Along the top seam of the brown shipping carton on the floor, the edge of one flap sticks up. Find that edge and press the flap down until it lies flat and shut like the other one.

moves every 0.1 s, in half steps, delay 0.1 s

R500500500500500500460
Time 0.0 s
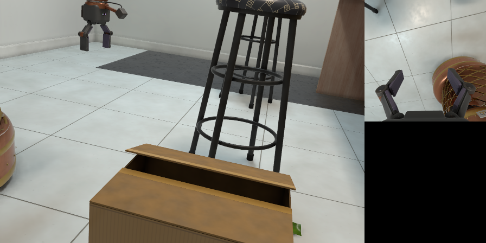C520 R438547523500600500457500410096e404435513

R506504487500500500460
R518506468499500498460
R533510445499498496460
R545514425498498494460
R552516412497498493460
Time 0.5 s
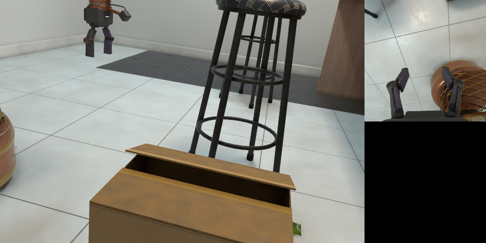C520 R444549512502600499458500409067e409437505

R555516409497496493460
R558514410496496491460
R558516410496498491460
R558518410495498491461
R558520410495498491500
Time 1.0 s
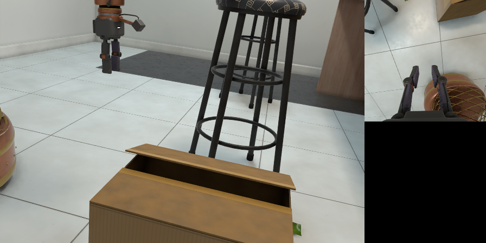C520 R459554487508600497461500408021e417443487

R558518410496498491500
R558518410496496491500
R556520410496496491500
R556520410496498491500
R558522410494498489500
